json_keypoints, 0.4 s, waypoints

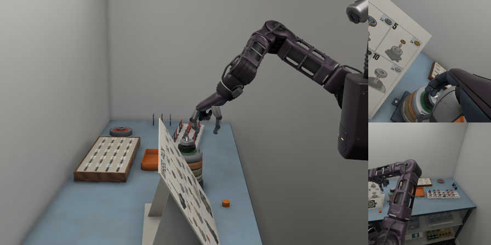R 511 28 1115, 0 0 -100, 100 -1 0, 41, tips 12 13 104, 20 66 105, 5 67 105, -9 34 55, -18 32 50. Base. Camera 369 1329 1492, 15 -95 -26, -99 -16 2
{"arm": {"points": [510.4, 27.5, 1235.0, 480.7, 28.4, 1114.8, 541.3, 27.5, 1115.1], "thumb": [12.4, 12.8, 104.1], "index": [19.8, 65.6, 105.3], "middle": [4.9, 66.5, 105.2], "ring": [-8.7, 33.9, 55.4], "little": [-18.1, 32.4, 49.9]}, "base": [0.0, 0.0, 0.000]}

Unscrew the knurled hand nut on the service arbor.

{"arm": {"points": [570.2, -17.0, 1216.9, 538.0, -12.0, 1096.6, 604.3, -21.8, 1097.2], "thumb": [12.4, 9.3, 104.1], "index": [19.8, 69.2, 105.3], "middle": [4.9, 68.9, 105.2], "ring": [-8.8, 33.8, 53.7], "little": [-17.9, 32.5, 50.0]}, "base": [-0.1, 0.8, 0.000]}
